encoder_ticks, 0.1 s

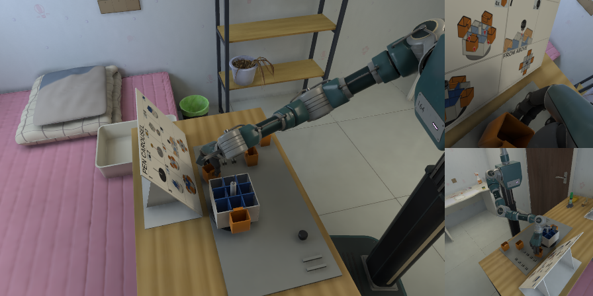R joints 47 8 -49 60 0 -90 89, 662 -104 67, 0 -1 -100, 58 -81 1, 43, tips 15 16 125, 24 74 125, 6 74 125, -10 40 65, -21 39 59. Torso joints 797. Base. Camera 593 612 884, 3 -71 -71, -100 -2 -2
2581,2142,1489,2729,2052,1023,3065,43,15,16,125,24,74,125,6,74,125,-10,40,65,-21,39,59,797,0,0,2048

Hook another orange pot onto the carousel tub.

2584,2143,1491,2735,2054,1016,3062,27,16,35,121,23,66,123,6,65,123,-10,40,63,-21,39,56,797,0,0,2048
